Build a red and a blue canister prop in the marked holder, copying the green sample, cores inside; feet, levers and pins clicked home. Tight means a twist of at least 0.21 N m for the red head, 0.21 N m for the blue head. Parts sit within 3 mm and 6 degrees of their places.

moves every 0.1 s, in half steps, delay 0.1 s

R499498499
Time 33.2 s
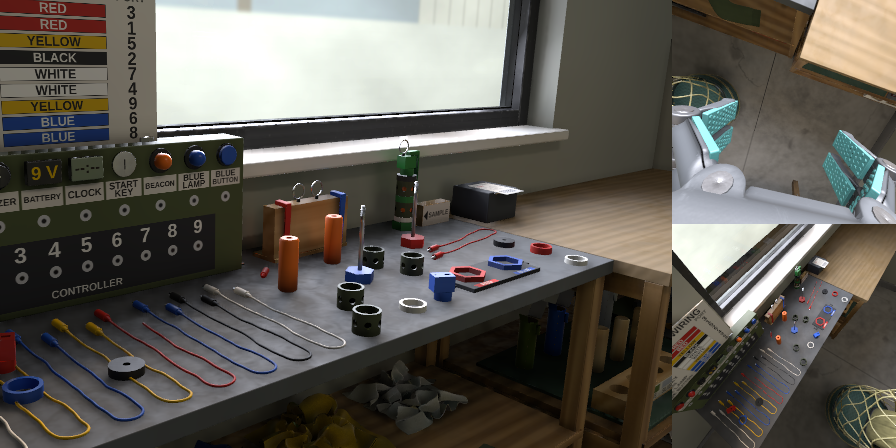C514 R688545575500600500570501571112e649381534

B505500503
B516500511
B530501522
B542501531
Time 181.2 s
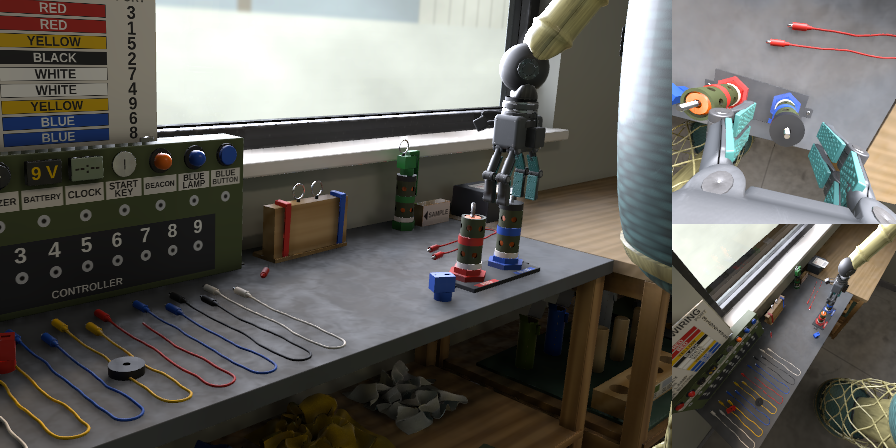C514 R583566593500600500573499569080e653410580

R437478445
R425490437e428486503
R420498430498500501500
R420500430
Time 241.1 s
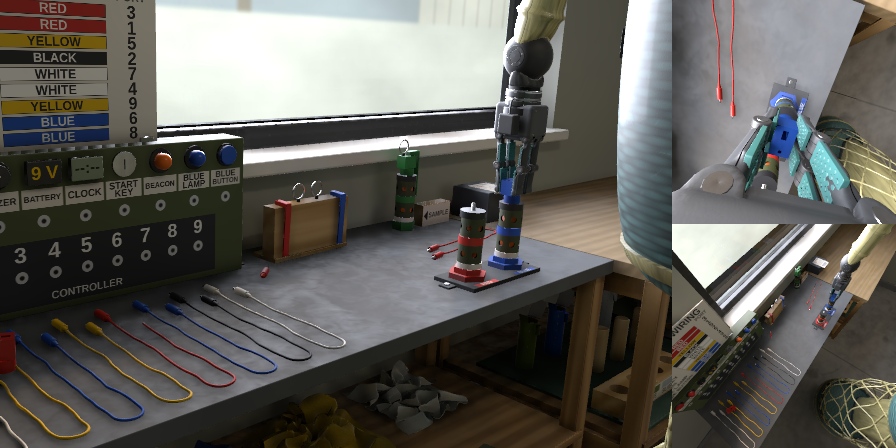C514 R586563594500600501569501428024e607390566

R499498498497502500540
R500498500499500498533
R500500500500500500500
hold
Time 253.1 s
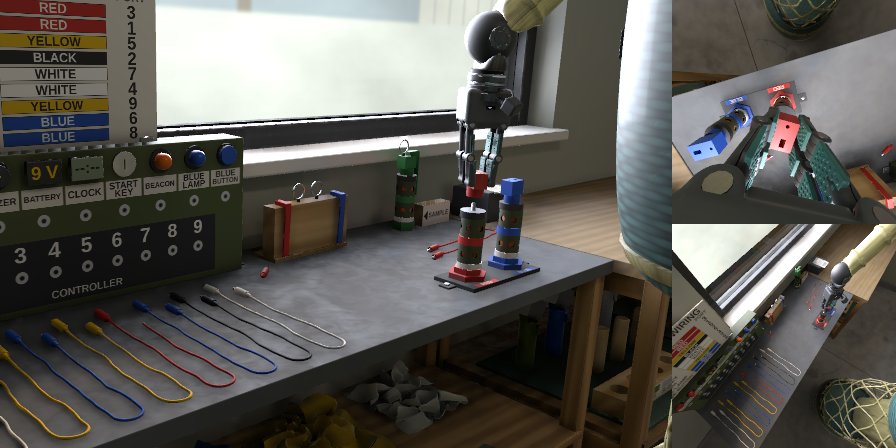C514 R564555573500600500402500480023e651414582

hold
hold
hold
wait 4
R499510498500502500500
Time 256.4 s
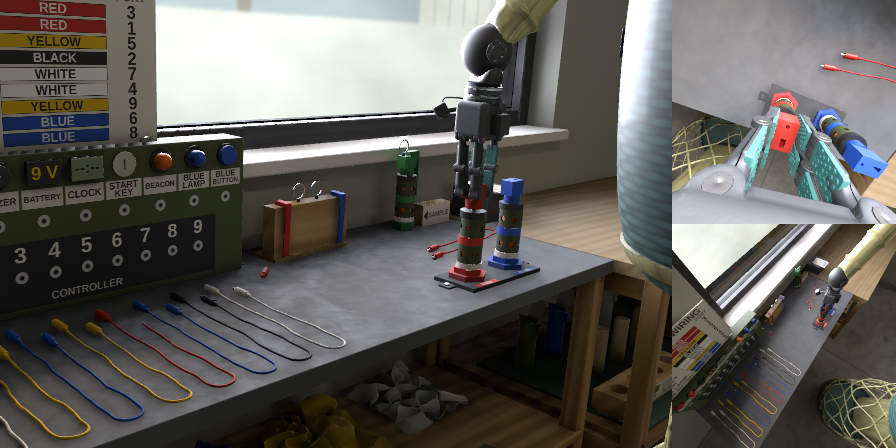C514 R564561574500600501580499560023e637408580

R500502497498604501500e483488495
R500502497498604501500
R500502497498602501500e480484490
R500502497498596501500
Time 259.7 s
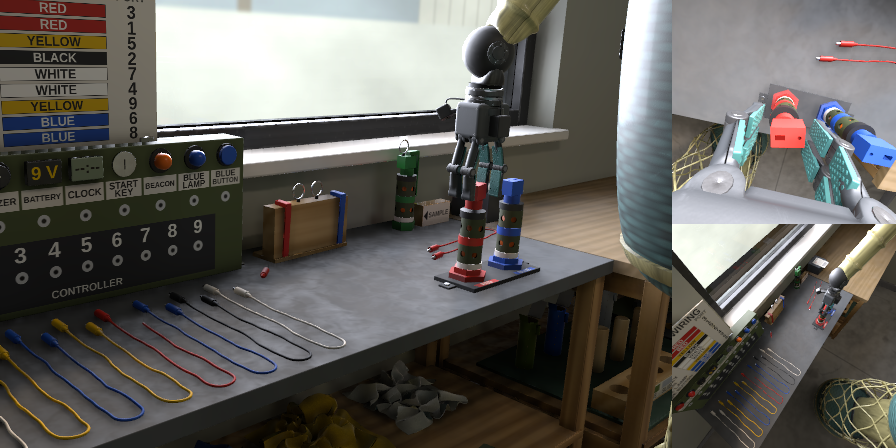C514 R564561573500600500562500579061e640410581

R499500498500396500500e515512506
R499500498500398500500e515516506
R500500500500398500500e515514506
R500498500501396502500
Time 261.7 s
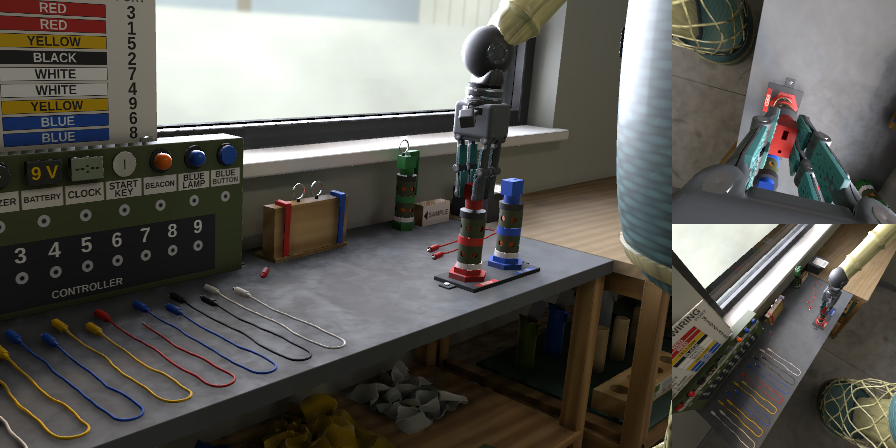C514 R564561573500600500446500584023e644414583

R500500497500598500500e489490496
R500500497499602498500
R500498497499604498500e486490495
R500498497499604498500e488490497
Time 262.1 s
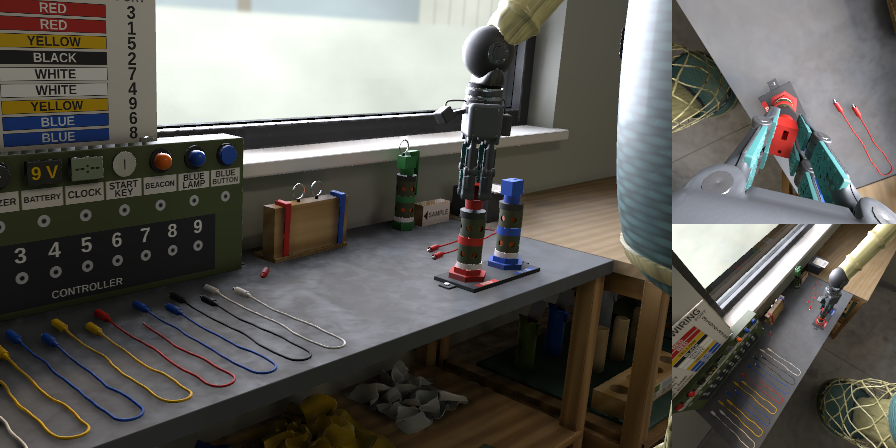C514 R564561574500600500519500598023e642412582

R502498496499606498500e488490497
R502498496499604498500
R502498496497604500500e485488494
R499498496497604500500e483488495
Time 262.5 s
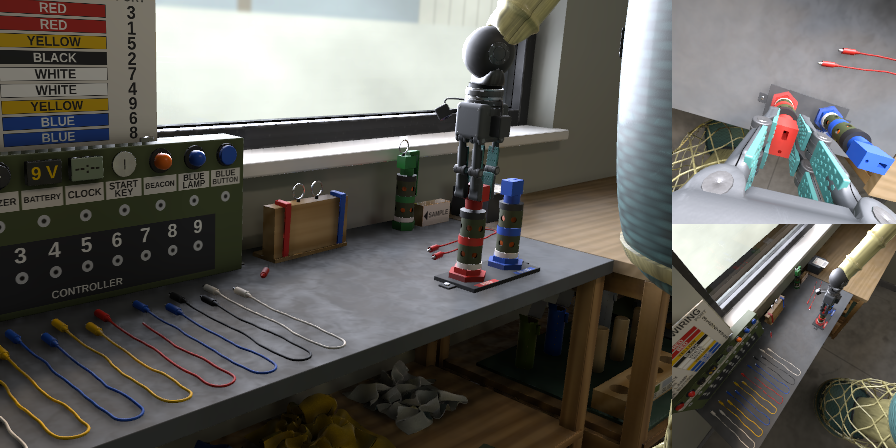C514 R564561574500600501583500556023e638409581

R499498496497604500500e483488495
R499498496497604500500e482488494
R499498496497604500500e481486492
R499498496497598500500e481486492
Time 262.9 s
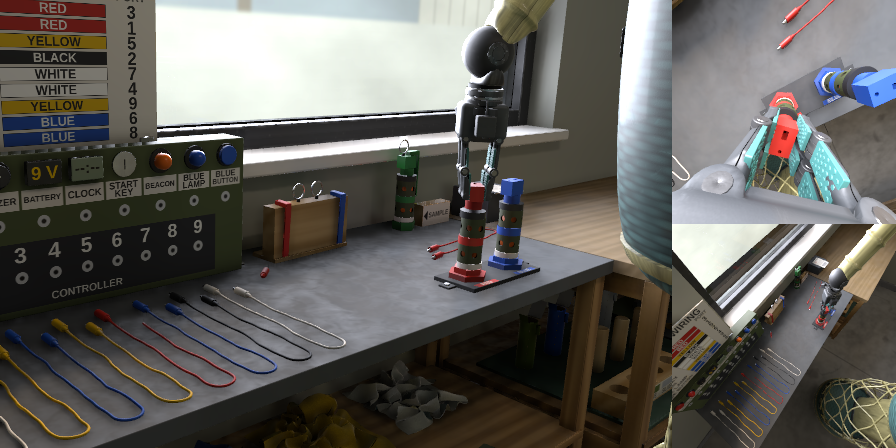C514 R564561574500600501598500480023e633405579

R499498496498584501500e482488494
R499498496498550501500
R499498496498518501500
hold
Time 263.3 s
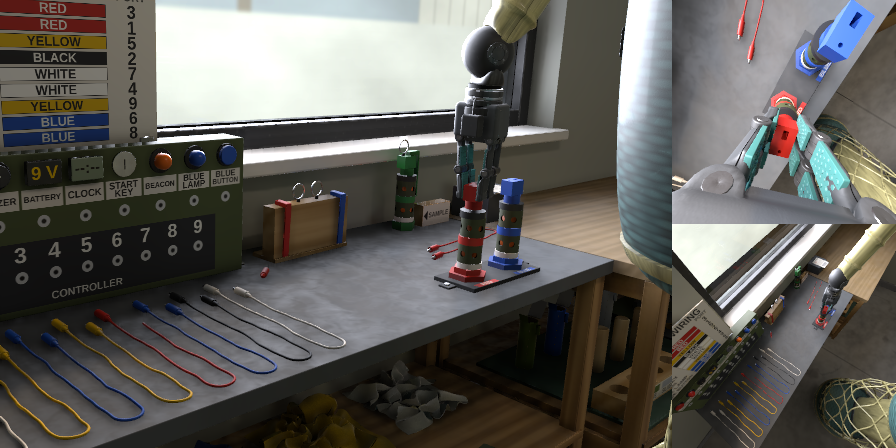C514 R564561574500600501582500443023e629402577

hold
R499498498500500500500
hold
hold
hold
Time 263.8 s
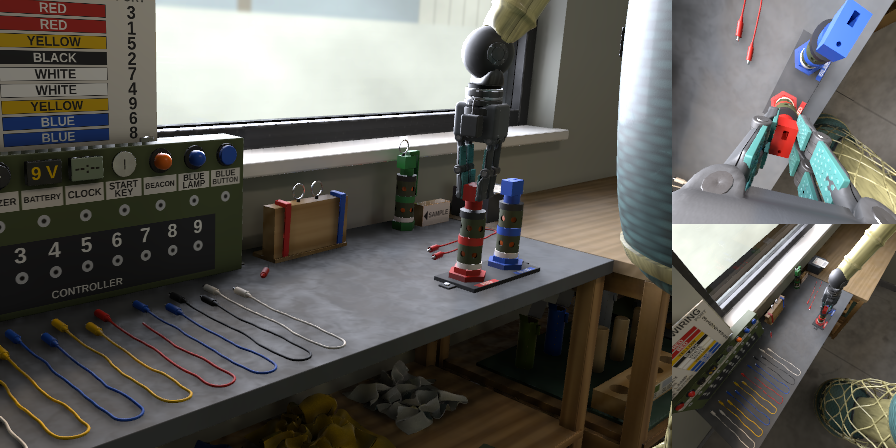C514 R564561574501600501582500443023e629402577

R500498497500500500537
hold
hold
hold
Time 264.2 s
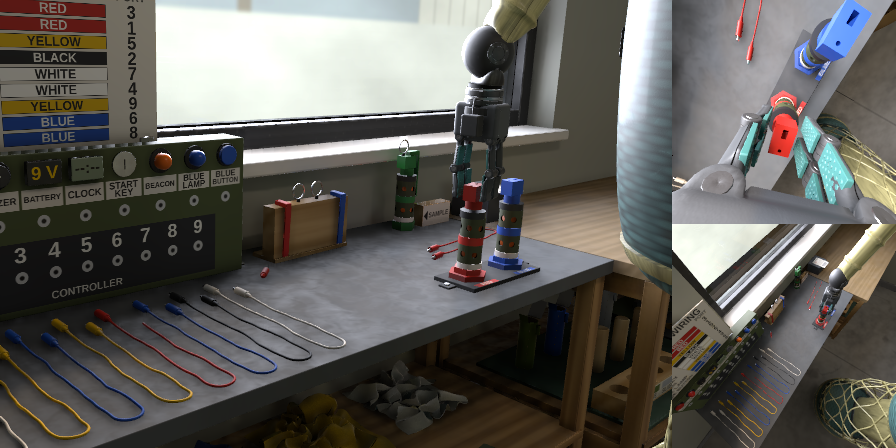C514 R564561573501600501582500443061e629402577

R500500500500498500500
R499500498498474501500
R499500498498446501500e527518509
R499500498498426501500
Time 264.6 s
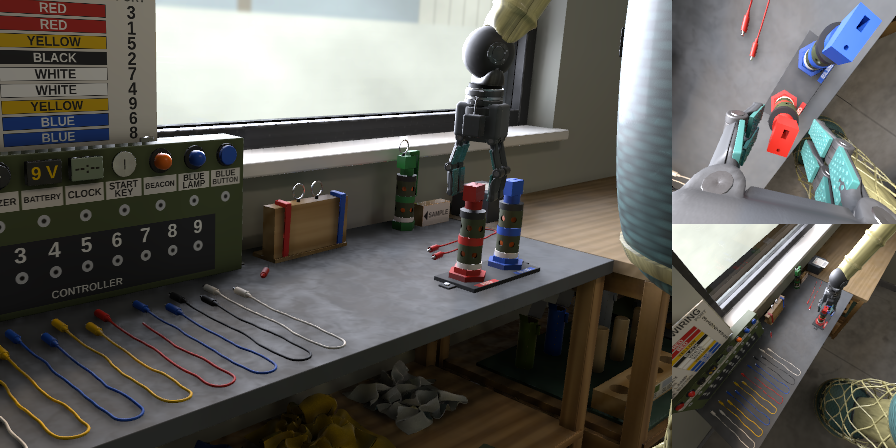C514 R564561573500600500592500460061e632404578

R499500498500412500500e526520510
R499498498500404500500
R499498498500400500500e522518508
R499498498500398500500e522518508
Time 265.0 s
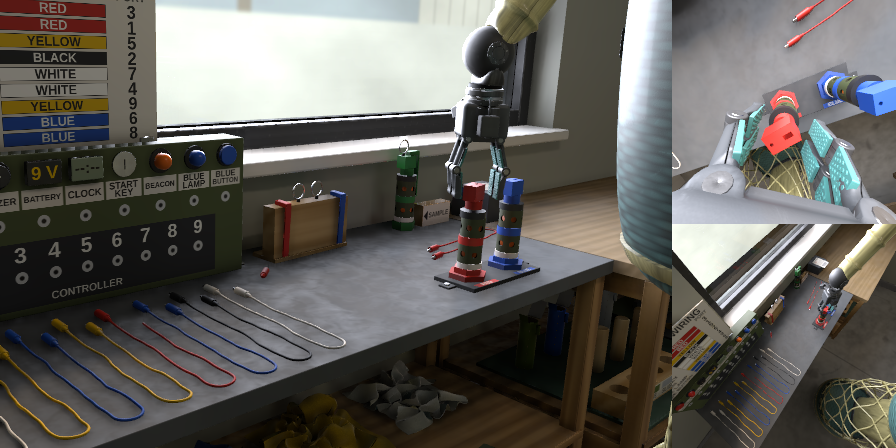C514 R564561573500600500596500529061e637408580

R499500498501398502500e519516508
R500500500501400502500e517514505
R500500500500400500500e514514505
R499500498500398500500e514514505
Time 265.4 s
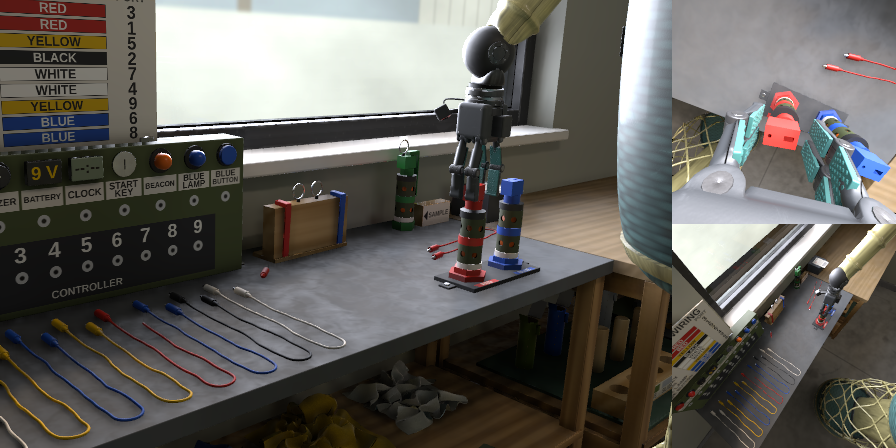C514 R564561574500600500548500588061e641411582

R500498497501398502500e514512505
R500498497501398502500e512510503
R499498498503398500500e510510503
R499500498502400499500
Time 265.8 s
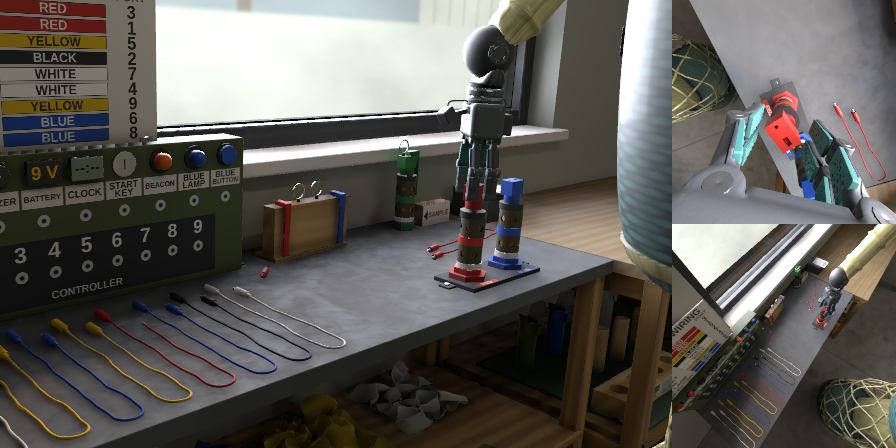C514 R564561573500600500473500596061e644414583

R499500498500398500500e508510504
R500500500500398500500e514514505
R500500500500398500500
R499498498500398500500e507508502
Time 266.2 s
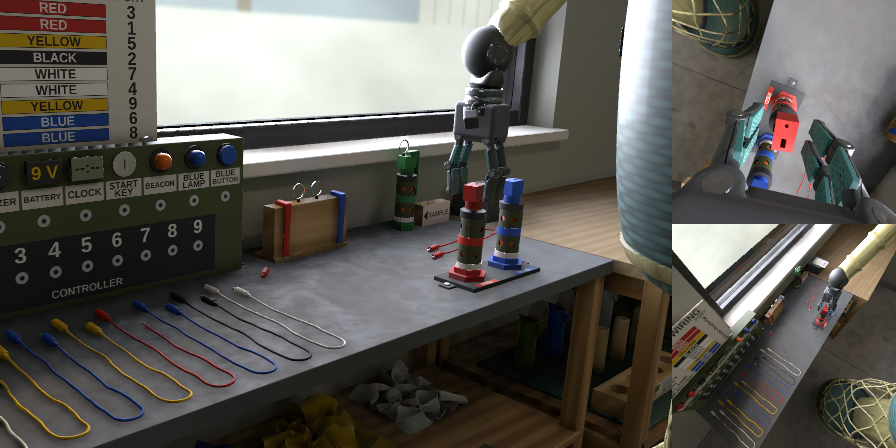C514 R564561573500600500413500550061e645415583

R496498498500400500500
R498500497501398502500e510506503
R498500497501398502500e508510504
R500500497500398500500
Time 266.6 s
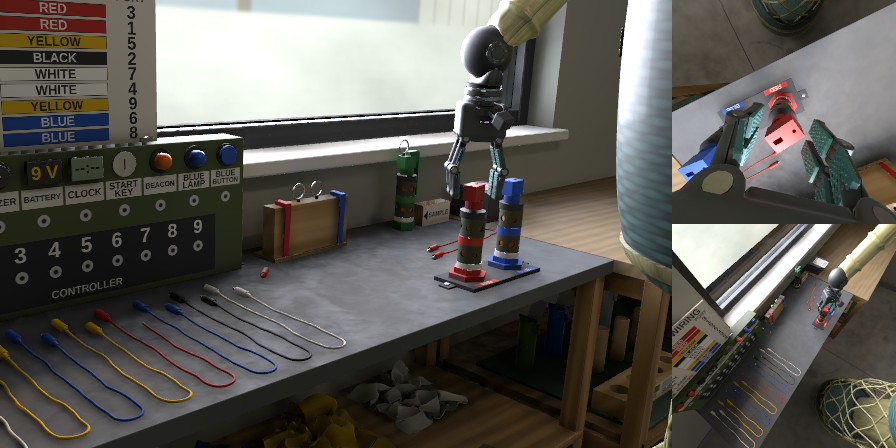C514 R563561573500600500403500475061e647417584

R500500497500400500500e504506502
R498500497500404500500e510508503
R499498496500428500500
R500498497500464500500
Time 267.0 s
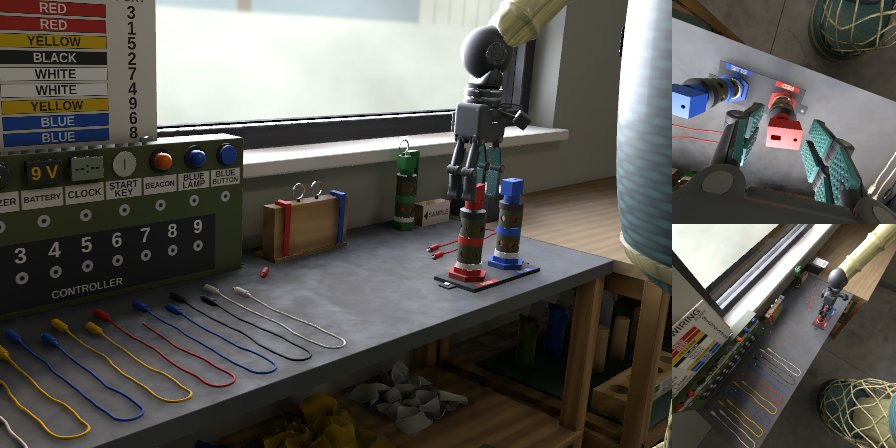C514 R563561573500600500440500420061e647418584

hold
hold
R500500500500502500460
R500500500500502500460
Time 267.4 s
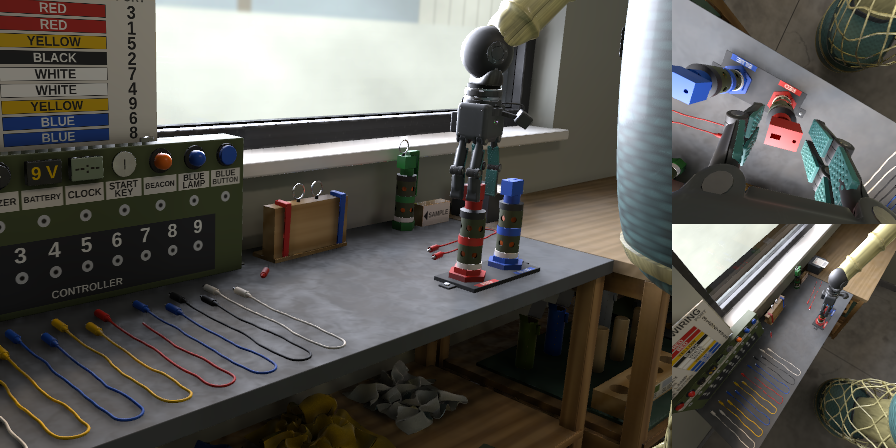C514 R563561573500600500443500418056e647418584

R499498498500500500460
R499498498500500500464
R499498498500506500500
R499498498500540500500e500500500
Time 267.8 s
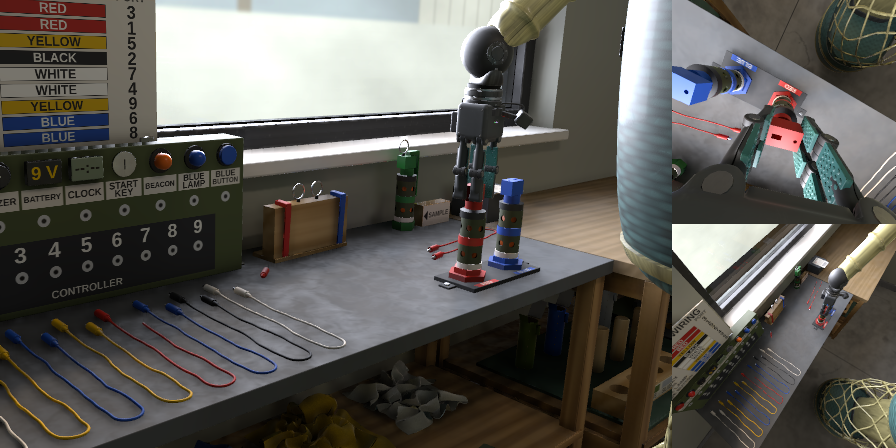C514 R564561573500600500442500419036e647418584

R497498500500576500500e497498500
R497498500500594500500e494496499
R498498501500600500500e493494498
R498498501500602500500e493494498
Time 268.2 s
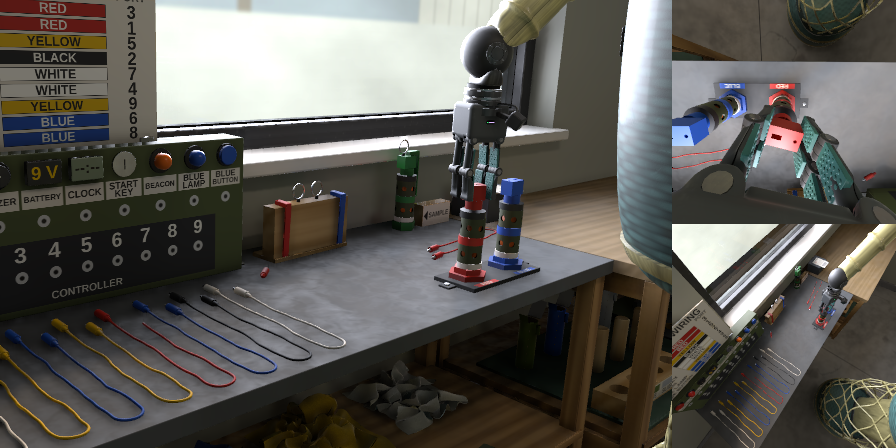C514 R563561573500600500404500471036e646417584

R498498501500602500500e493494498
R500498500499602498500e493494498
R500498500499600498500e493494498
R500498500499600498500e493494498
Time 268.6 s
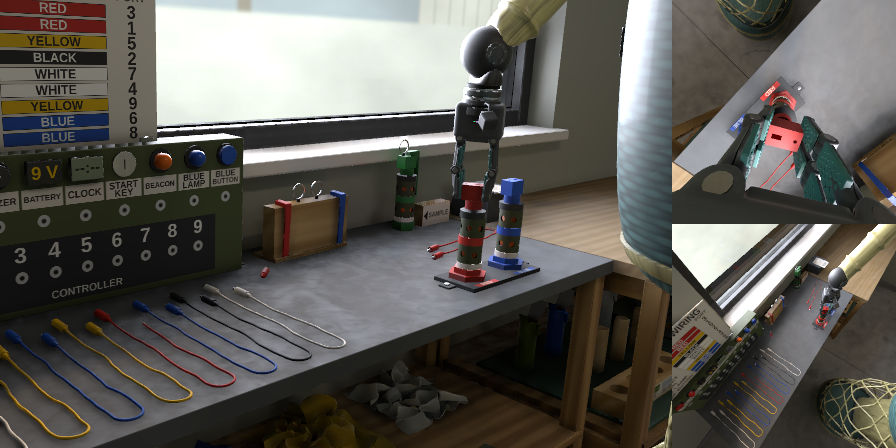C514 R563561574500600500411500546036e645416583

R503498500499602498500
R503498500499602498500e493492498
R502498499497600500500
R503498498497602500500e495492497
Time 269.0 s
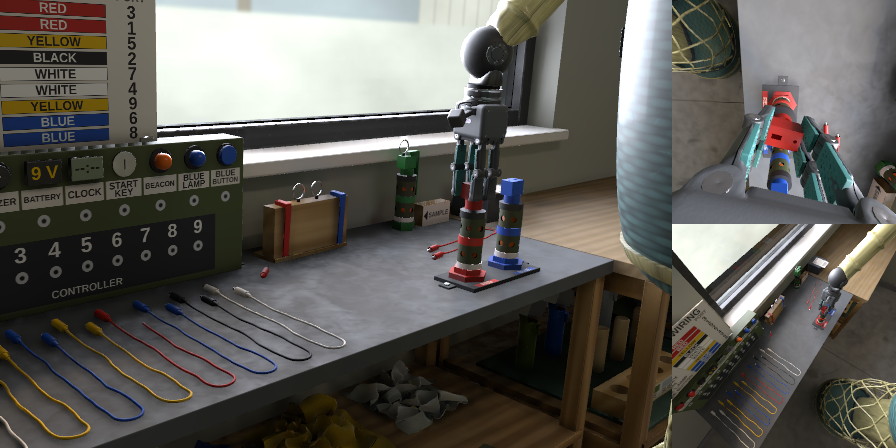C514 R564561574500600501468499595036e643413583

R503498498497602500500e495492497
R503498498497602500500e495494497
R502498496497600500500e493492498
R502498496497602500500e495492497
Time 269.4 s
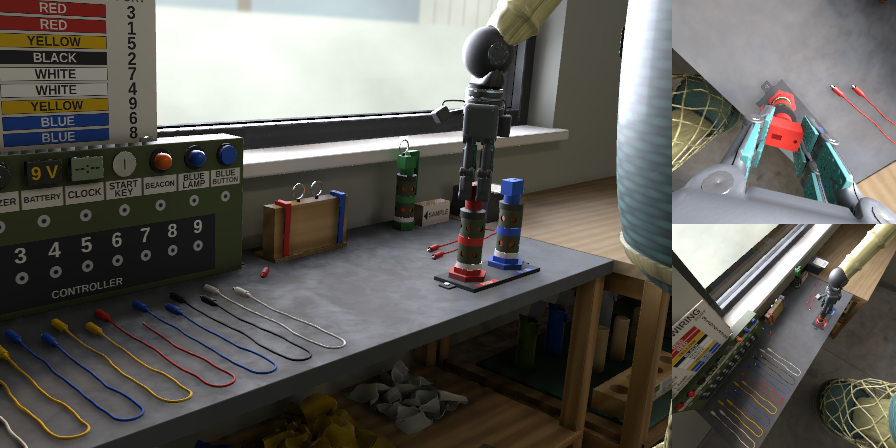C514 R564562574500600501543499590036e640411582

R502498496498602501500e493490495
R502498496498600501500
R501498494498602501500e488488494
R501498494498602501500
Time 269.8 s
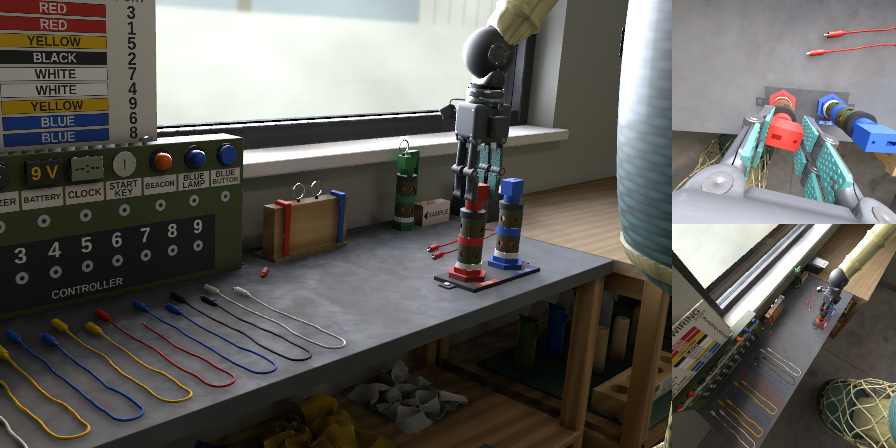C514 R565562574501600501594499534036e636407580

R501498494498600501500e485486494
R499498496498600501500
R499498496498598501500e481484492
R499498496500580503500
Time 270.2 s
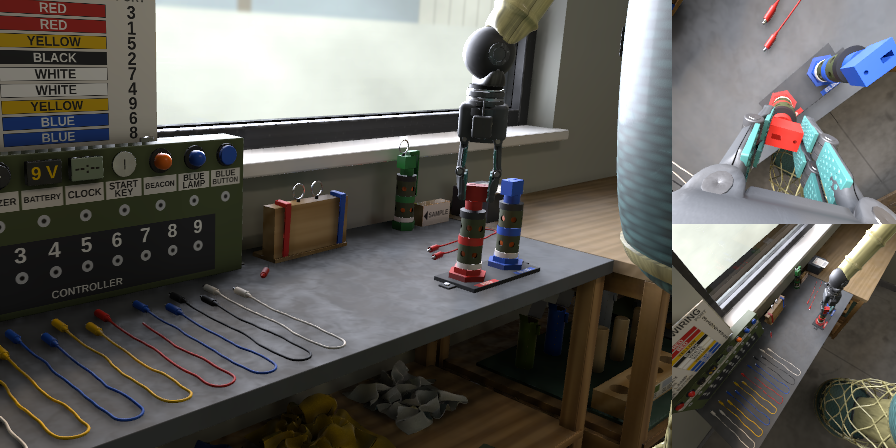C514 R565562573501600500592499461036e630403578

R498498497500544503500e495494497
hold
hold
R499498498500500503525
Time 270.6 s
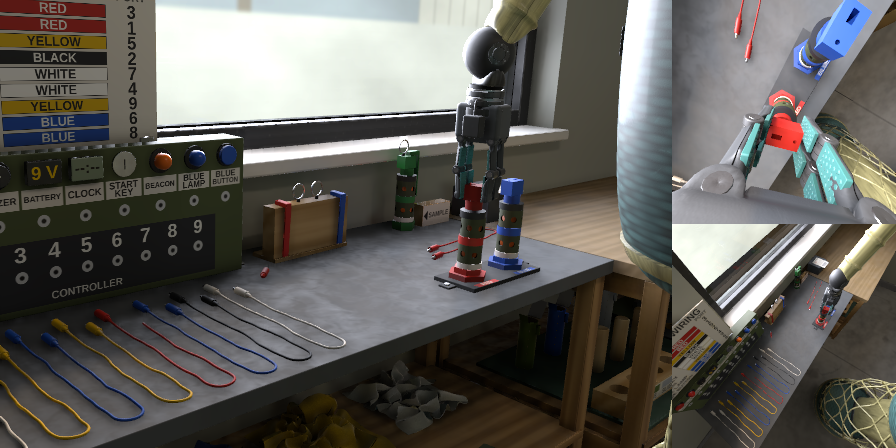C514 R565562573501600500583499444036e629402578

hold
hold
hold
R502500499500496500500
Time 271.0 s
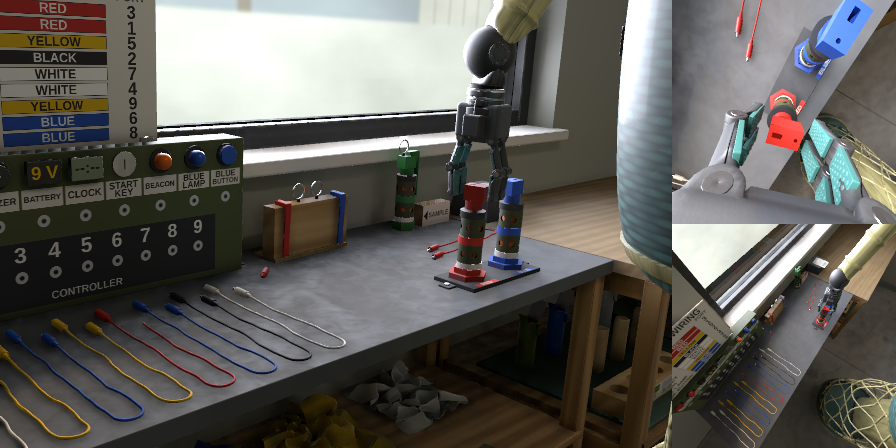C514 R565561573500600500583500444061e630403578

R500500500500466500500
R498500501500430500500e525516509
R498498501500408500500e531522511
R498500501500400500500e526520510
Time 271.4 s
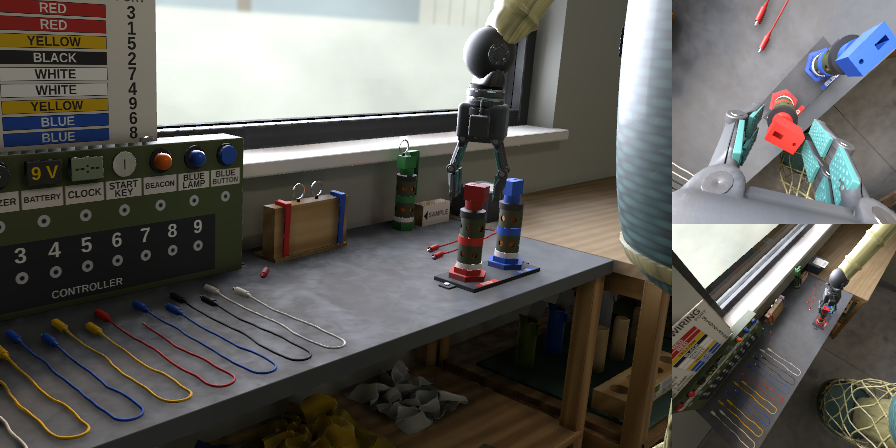C514 R565562573500600500599500485061e634406579

R498500501501400502500e522518508
R497500500501400502500e522518508
R496498498500398500500e518516506
R498498497500398500500e515516506
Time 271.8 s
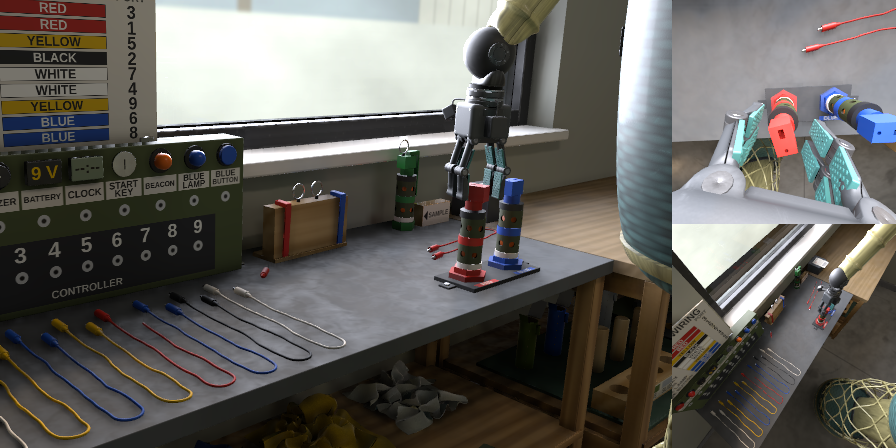C514 R564562573500600500581500559061e638409581

R499500498501400502500e514514505
R499500498501398502500e514512505
R499500498502400499500e515512506
R500498500502400499500
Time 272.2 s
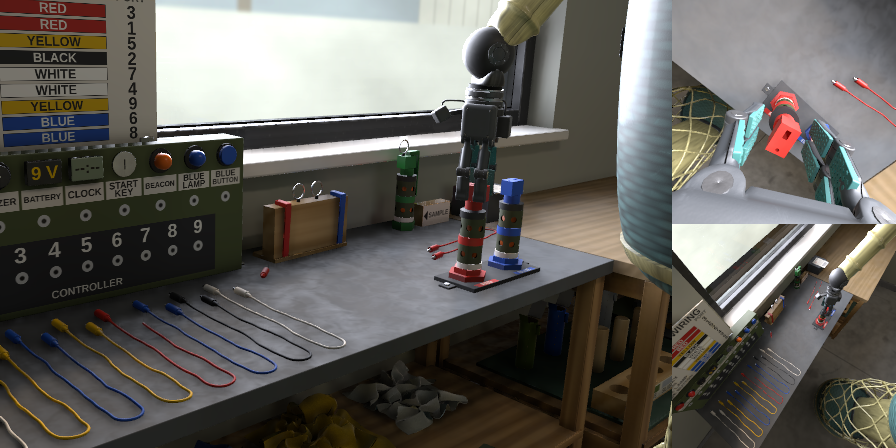C514 R564562573500600500518500598061e642412582

R500498500500398500500e510508503
R499500498500398500500e514512505
R500500497501398502500
R500500497500400500500e510508503
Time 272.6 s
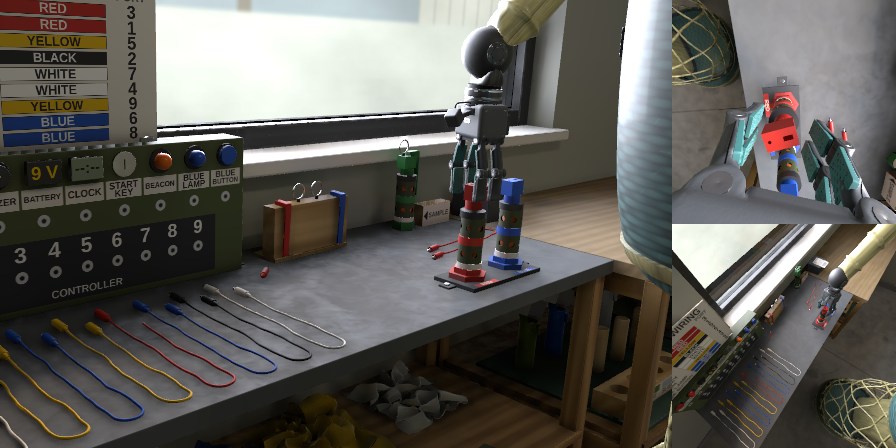C514 R564562573500600500444500583061e644414583

R499498498500400500500
R499498498500398500500e510510503
R499498498501398502500
R500500500501398502500e510508503
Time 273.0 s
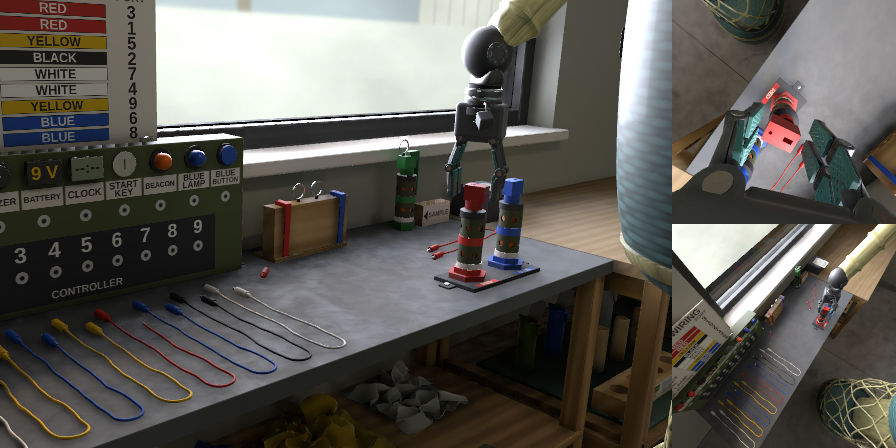C514 R564561573500600500401500511061e646416583

R500500500500398500500e508508504
R499500498500398500500e507508502
R499500498500400500500e507506502
R500500497500402500500
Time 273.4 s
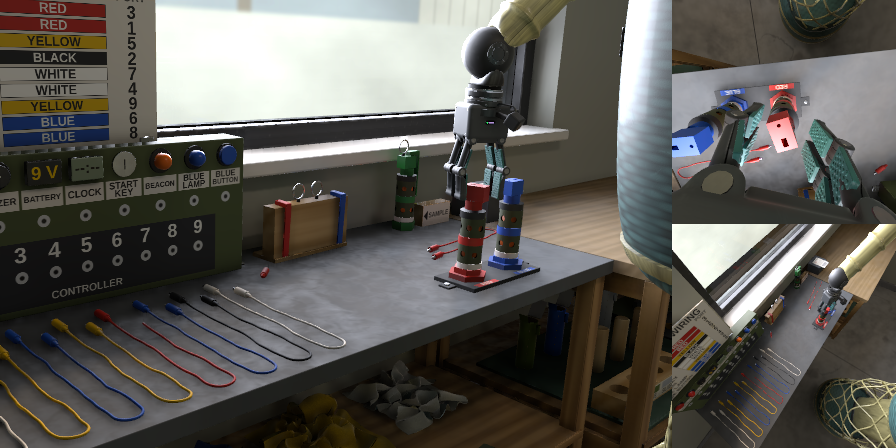C514 R564562573500600500416500446061e647418584

R502498499501414502500e506504501
R500498500501448502500
R499500498500484500500
R499500498
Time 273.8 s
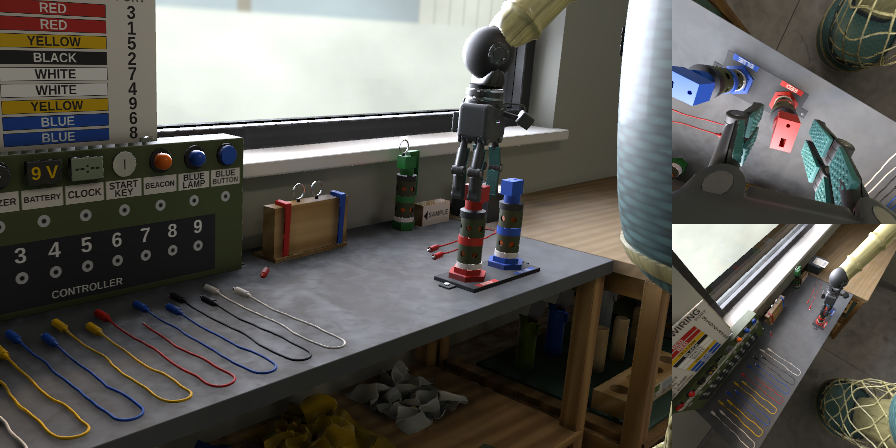C514 R564562573500600500444500417061e648418584

hold
R499498498500502500460
R502498499500500500460
R502500499500500500460
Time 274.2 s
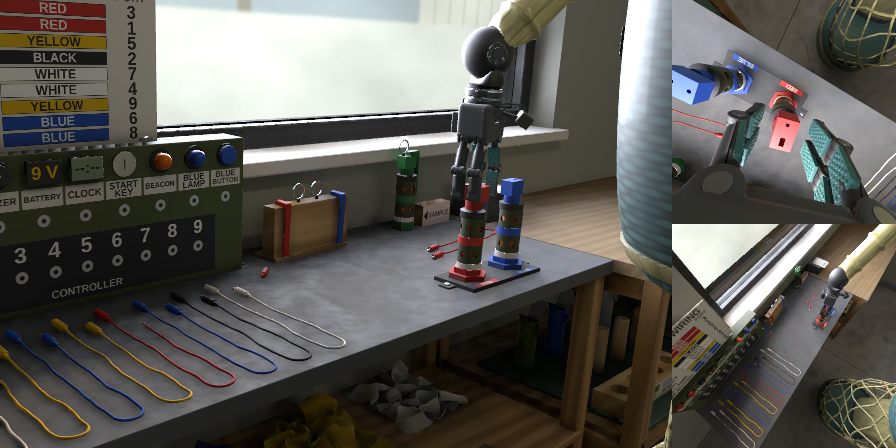C514 R564561573500600500444500417040e648418584

R499500498500500500460
hold
hold
R499500498500510500500
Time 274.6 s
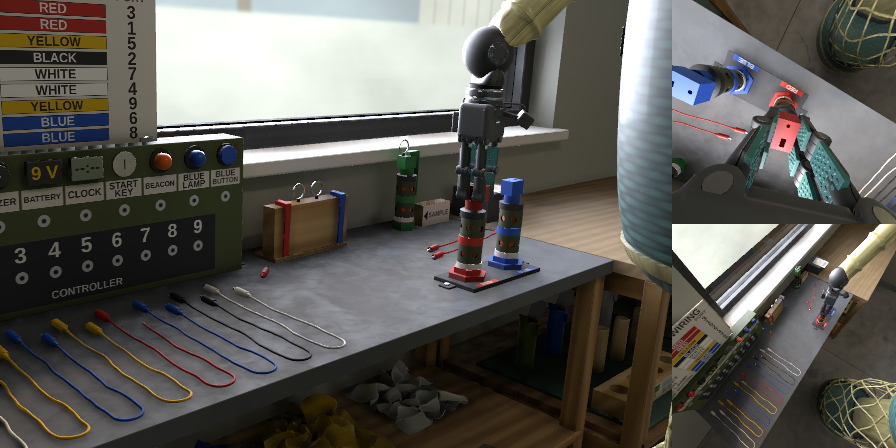C514 R564561573500600500444500417023e648418584

R499500498500544500500e500500500
R499500498500578500500e497500500
R499500498500596500500e494498499
R499500498500600500500e493496498
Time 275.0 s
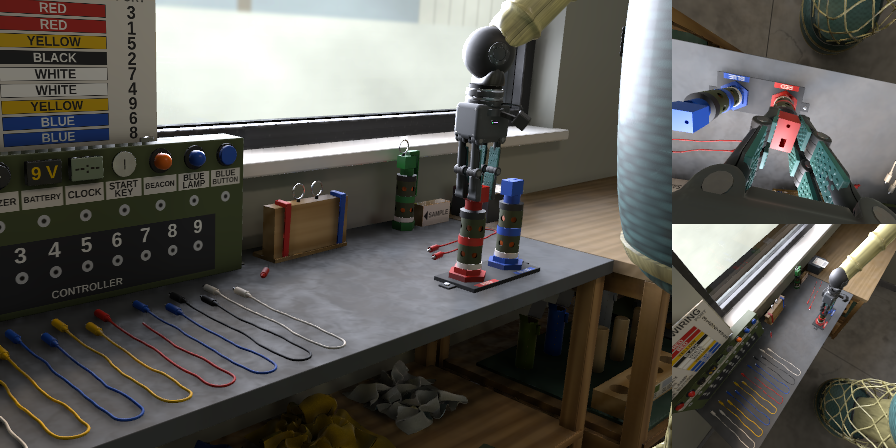C514 R564561573500600500411500454023e647417584

R499500498499602498500e494498499
R499500498499602498500
R499500498499600498500e489492499
R500500500499602498500e494496499
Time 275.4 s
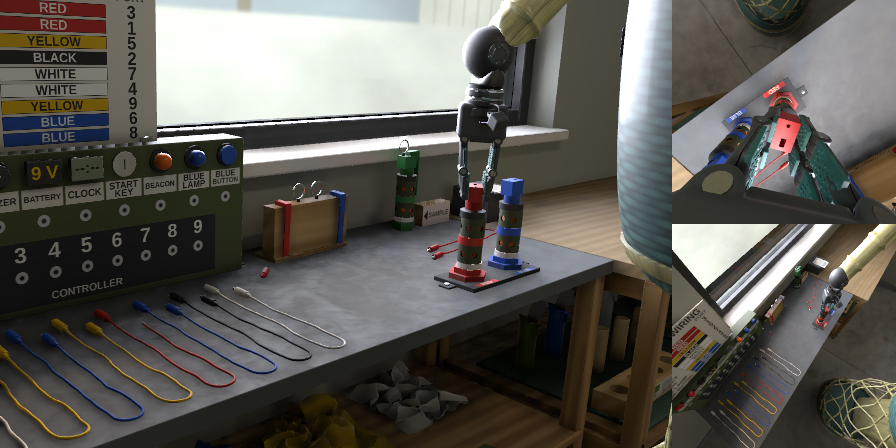C514 R564561573500600500404500529023e645416583

R500500500499602498500e494496499
R500500500499602498500
R502500499499602498500e493492498
R502500499499604498500
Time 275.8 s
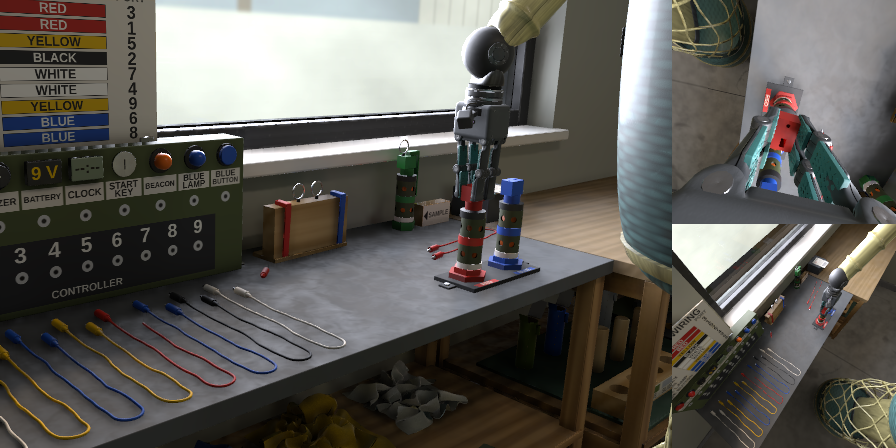C514 R564562573500600501451500587023e643414583

R502500499497604500500e493494498
R500500497497602500500e493496498
R500500497499600498500e492494499
R500500497499602498500
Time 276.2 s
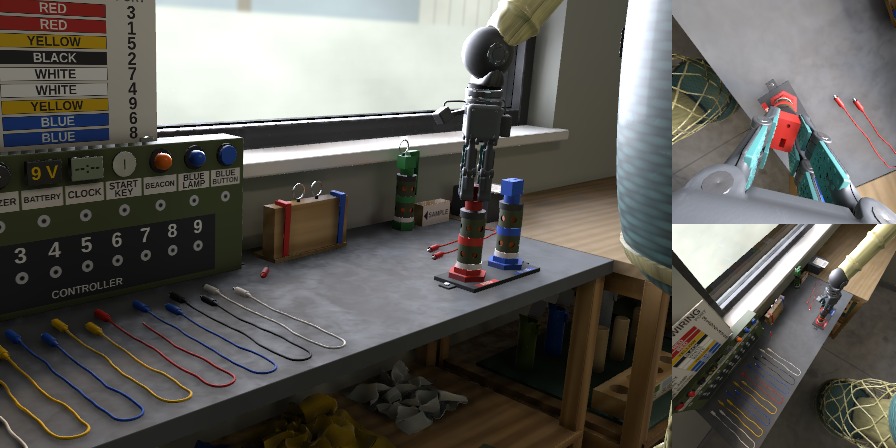C514 R564562574500600501526499596023e641412582

R500500497497602500500e488490497
R500500497497602500500e492492496
R500500497497602500500e489492496
R500500497498602501500e486490495
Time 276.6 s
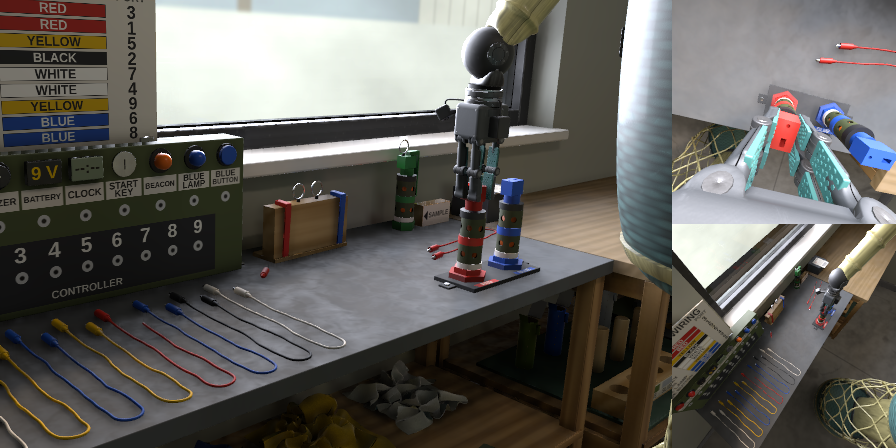C514 R564562574500600501586500551023e637409581

R500500497498602501500e486488495
R500500497497602500500e483488495
R500500497498600501500e481486492
R500500497498598501500e481486492
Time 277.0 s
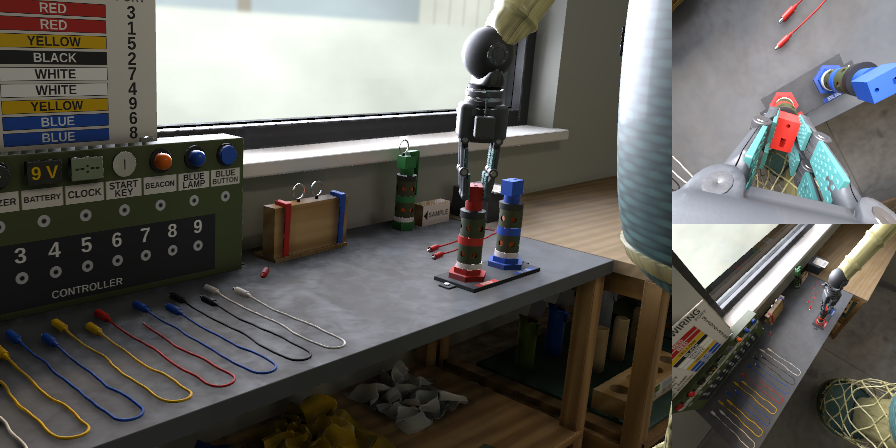C514 R564562574500600501597500476023e633405579

R499500498497578500500
R499500498498540501500
Re506502501
hold
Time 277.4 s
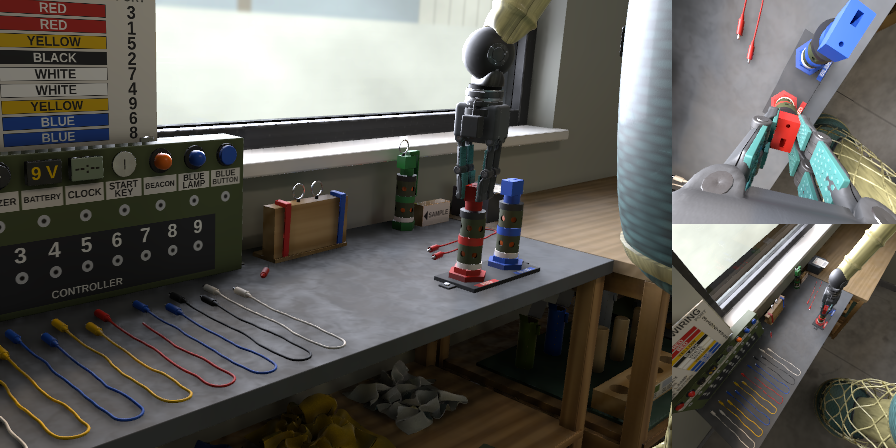C514 R564562574500600501583500444023e630403578

hold
R498500497498500501537
hold
hold
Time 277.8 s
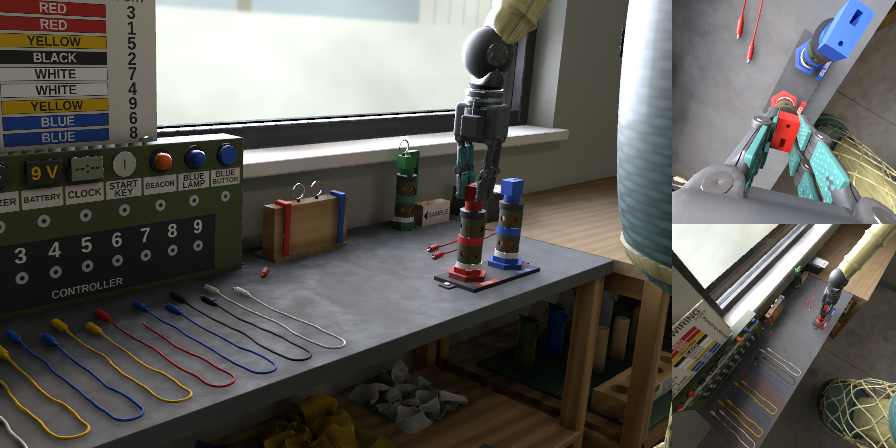C514 R564562573500600500582500443036e630403578

hold
hold
hold
R500498500500482500500
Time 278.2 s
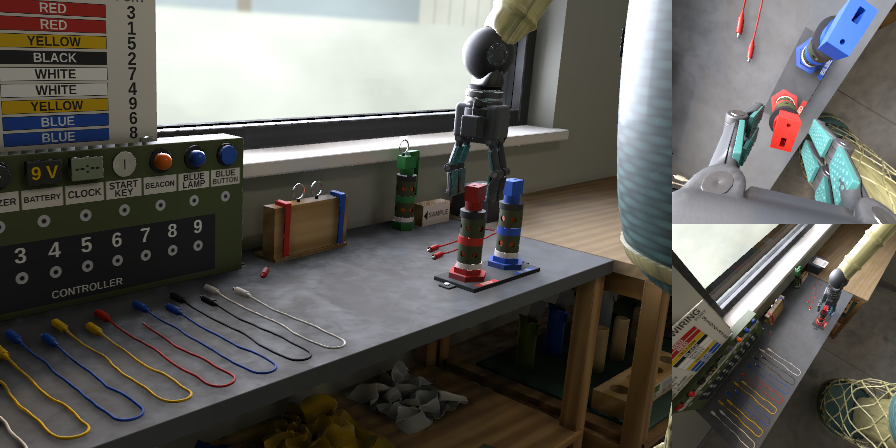C514 R564562573500600500583500444061e630404578

R502498499502444499500e518512506
R502500499500414500500
R500500500500402500500e526520510
R499500498500398500500
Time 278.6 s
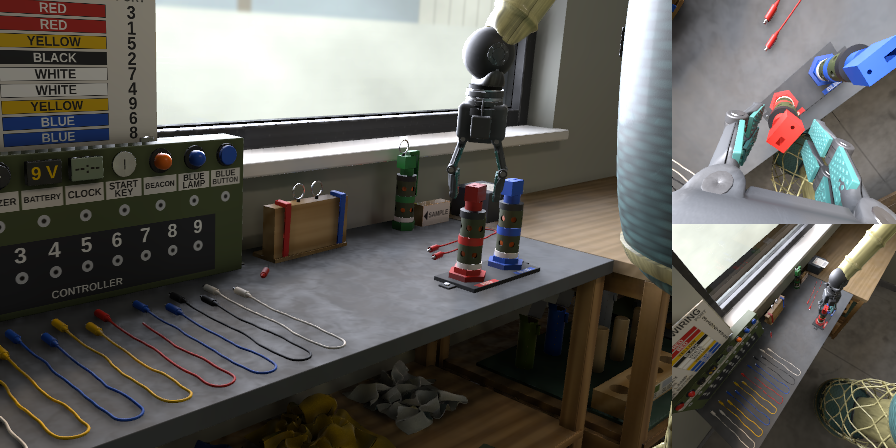C514 R564562574500600500600500496061e635407580

R499500498500398500500e521516507
R499498498501398502500e523518507
R499498498501398502500e521516507
R500500497500398500500e515514506
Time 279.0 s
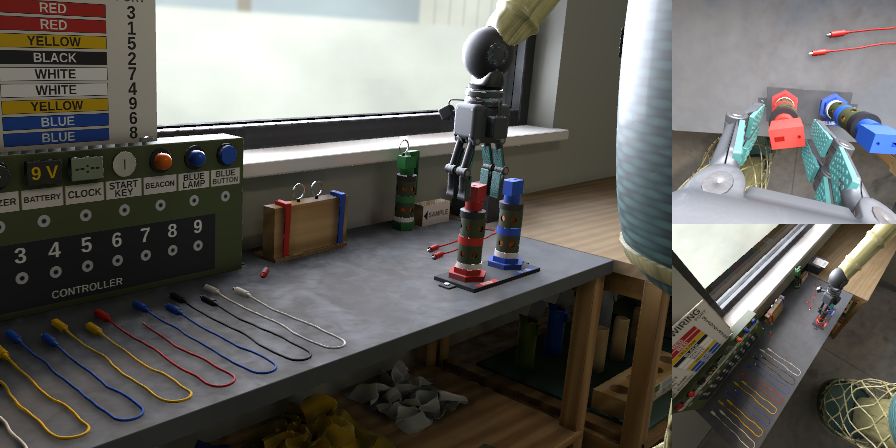C514 R564562573500600500574500567061e640410581

R499500498500400500500
R499500498500400500500e514512505
R499498498501398502500
R502500499501398502500e512512503
